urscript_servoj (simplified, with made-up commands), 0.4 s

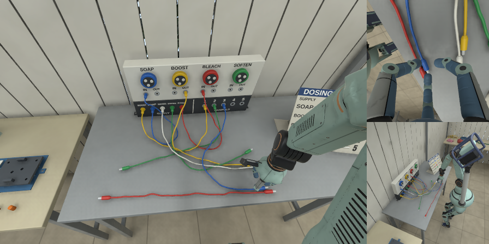R joints 22 11 142 7 19 22, 264 -114 52, 1 -2 -100, 64 -77 2, 30, tips 0 -23 146, 20 11 146, -20 12 147. Torso joints 278. Base. Head -6 49. Camera 50 202 676, 66 -7 -75, -10 -99 0
servoj([0.3776, 0.1971, 2.4773, 0.1214, 0.3279, 0.3880])
rq_move(201)
set_thumb([0.000, -0.023, 0.146])
set_index([0.020, 0.011, 0.146])
set_middle([-0.020, 0.012, 0.147])
set_torso([0.278])
set_base([0.000, 0.000, 0.0000])
set_head([-0.1020, 0.8510])

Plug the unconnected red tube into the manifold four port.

servoj([0.3022, 0.2017, 2.4578, 0.1111, 0.3415, 0.4468])
rq_move(202)
set_middle([-0.020, 0.012, 0.146])
